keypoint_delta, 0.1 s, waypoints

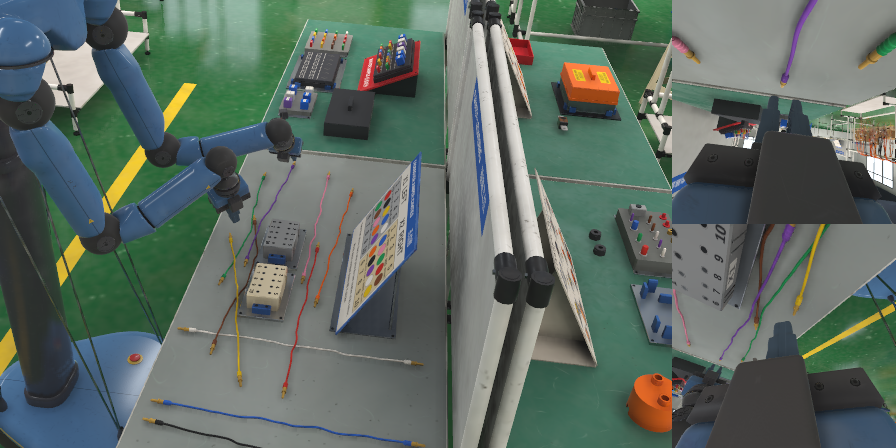R -202 1097 1630, 8 93 37, -82 27 -50, 0. L -74 1130 2027, 13 71 70, -98 0 19, 16. Base. Camera 1189, 3 56 83, 100 -6 0

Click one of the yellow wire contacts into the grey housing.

R501503498498498504498498504 L500500499500501500500501500 B500500500
